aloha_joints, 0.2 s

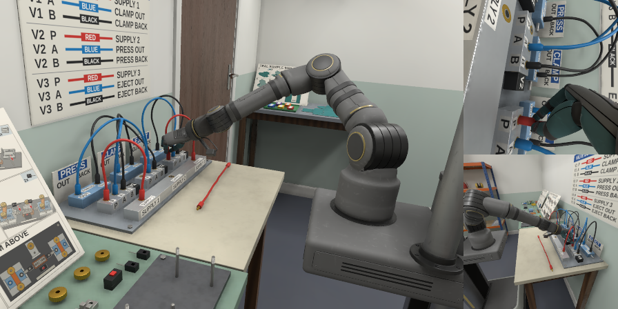R joints 59 55 58 100 36 -21 -131, 636 -136 64, 48 -51 -72, 81 58 12, 0, tips 8 32 104, 14 47 106, 6 37 55. Torso joints 484. Base. Camera 173 791 402, 25 -92 -31, -96 -29 7
[1.035, 0.962, 1.012, 1.743, 0.627, -0.358, -2.283, 0.00, 0.008, 0.032, 0.104, 0.014, 0.047, 0.106, 0.006, 0.037, 0.055, 0.484, 0.000, 0.000, 0.000]

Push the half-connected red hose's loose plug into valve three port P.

[1.033, 0.936, 1.002, 1.745, 0.653, -0.341, -2.284, 0.00, 0.014, 0.051, 0.097, 0.018, 0.024, 0.096, 0.006, 0.038, 0.053, 0.484, 0.000, 0.000, 0.000]
